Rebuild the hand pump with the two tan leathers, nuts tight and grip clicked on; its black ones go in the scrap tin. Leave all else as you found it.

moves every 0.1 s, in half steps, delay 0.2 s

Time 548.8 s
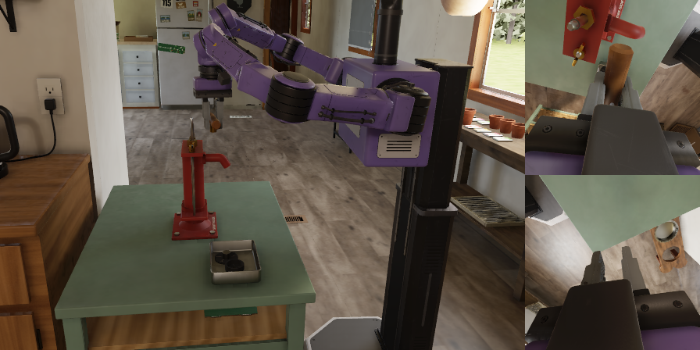C520 R470563627500600500401500515026e525533685 L468573558500600500597500525023e516541493

L440498541499512502500
L457526528499508502500
L474532514
R501498498
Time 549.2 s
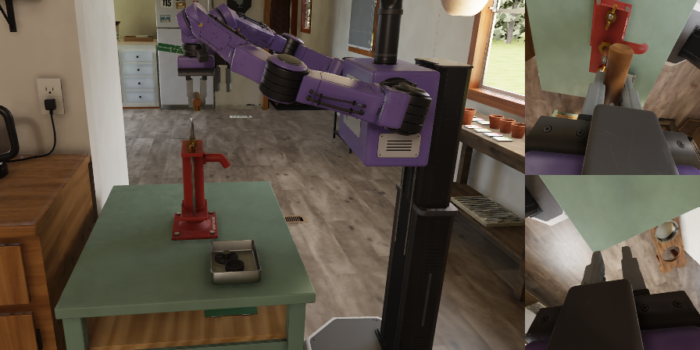C520 R470563627500600500401500515026e525533685 L457563567500600500599500515023e513536511

hold
L500504500
hold
hold
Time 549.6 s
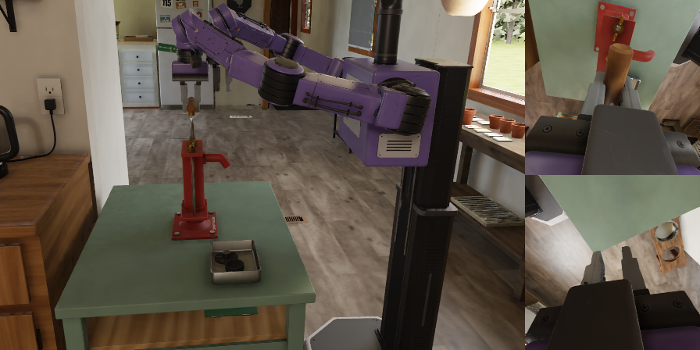C520 R470562627500600500401500515026e525533685 L453567569499600500599501513023e512538515

hold
hold
hold
L501500498
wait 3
L500502500
L500506500
L501510498
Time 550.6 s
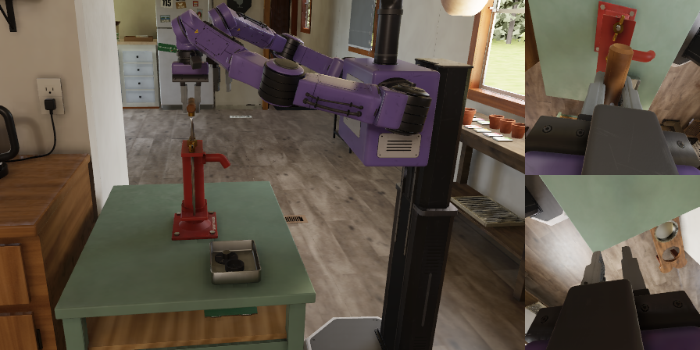C520 R470562627500600500401500515026e525533685 L453568569499600500599501513023e512539514

L501514498
L501514498
L501516498502500501500
L501516498
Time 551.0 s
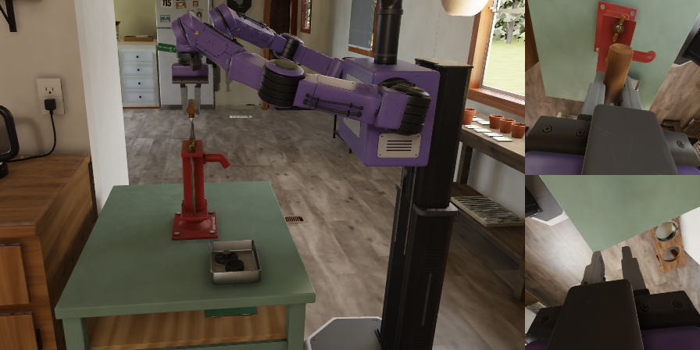C520 R470562627500600500401500515026e525533685 L453569568499600500599501513023e512539514

L501516498
L500514500
L500514500
L500514500e499516497
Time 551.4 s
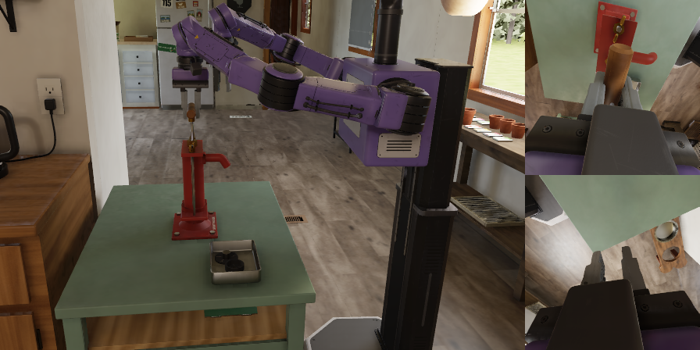C520 R470562627500600500401500515026e525533685 L453572568499600501599501513023e512541512

L500516500
L500520500
L500524500
L500528500
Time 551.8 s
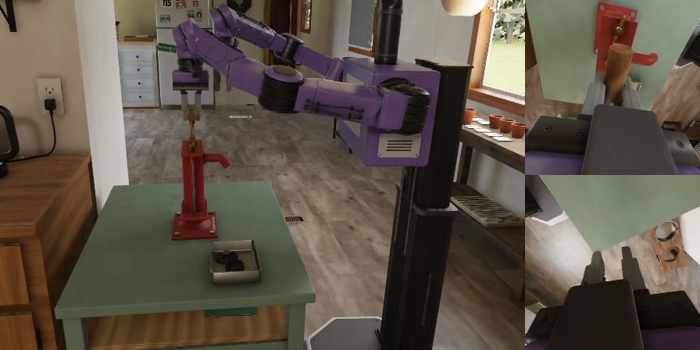C520 R471562627500600499401500515026e525533685 L454573568499600501599501513023e512543512

L498500499
hold
hold
hold
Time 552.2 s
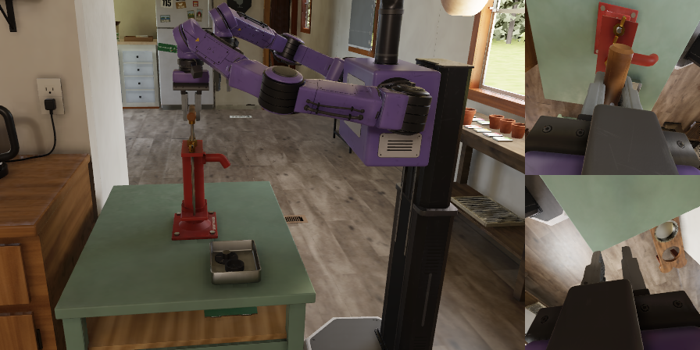C520 R471562627500600499401500515026e525533685 L453573568498600501599501513023e512543512

hold
hold
L501494498
L501488498
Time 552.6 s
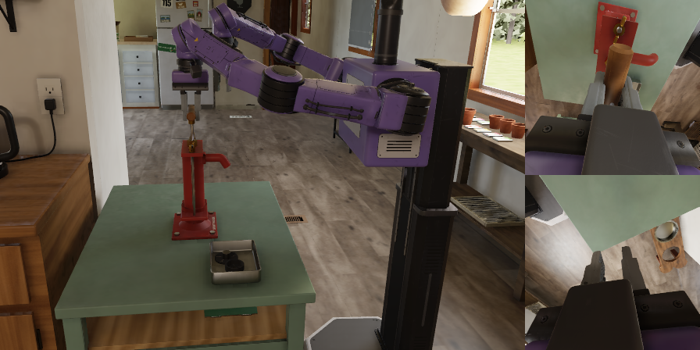C520 R471562627500600500401500515026e525533685 L453573568499600501599501513023e512542512

L501482498
L502476501
hold
hold
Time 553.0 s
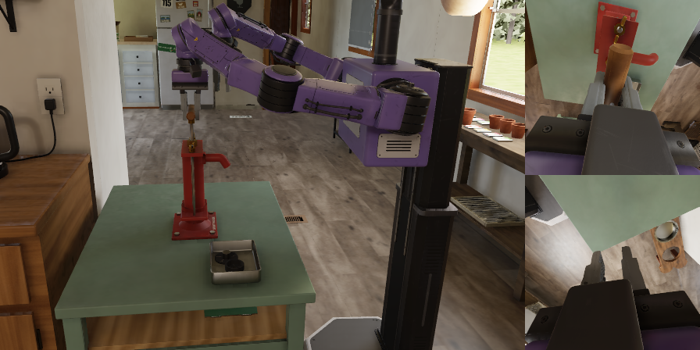C520 R470563627500600500401500515026e525533685 L453572568499600501599501513023e512542512

hold
hold
L501496498
hold
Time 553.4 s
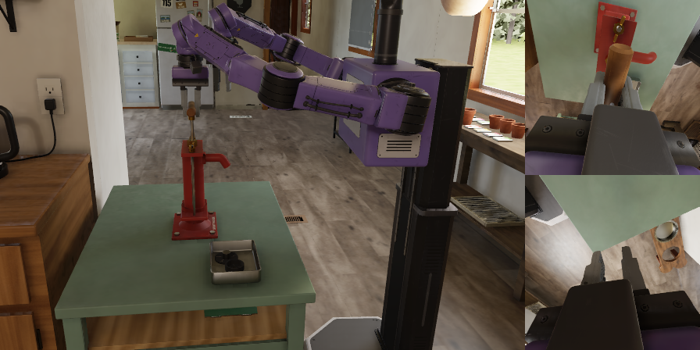C520 R470562627500600500401500515026e525533685 L453570568499600501599501513023e512540513

hold
L502502501
L502508501
L502514501
L503514499
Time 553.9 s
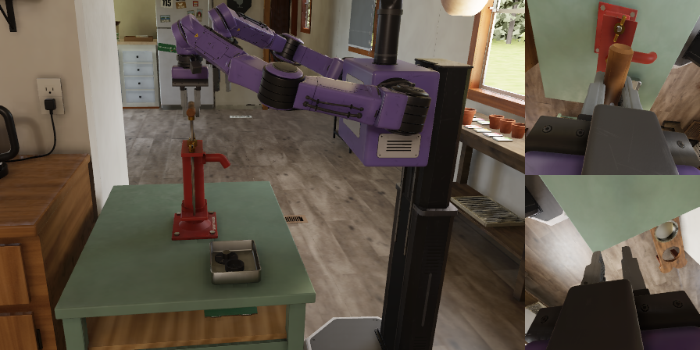C520 R470562627500600500401500515026e525533685 L453571568499600501599501513023e512540513

L503510499
L502504501500500500537
hold
hold
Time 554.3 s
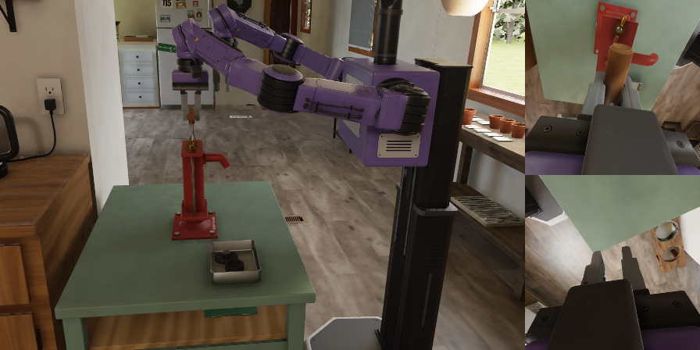C520 R470562627500600500401500515026e525533685 L453573568499600501599501513023e512542512

hold
L500498500
L501476498
L501452496e505476510
L506426487e509462503
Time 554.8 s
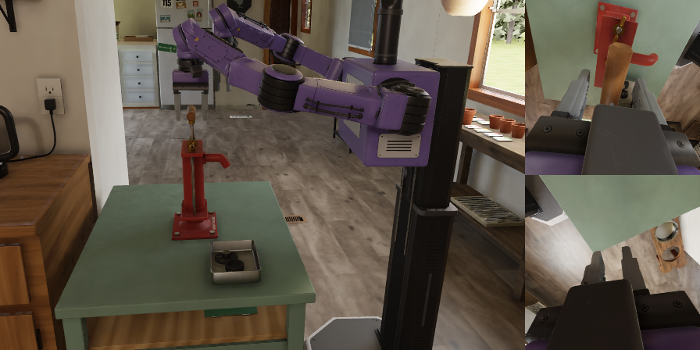C520 R470562627500600500401500515026e525533685 L453573568499600500599501513060e512542512

L513416473
L527426446
L543448422
L557474401
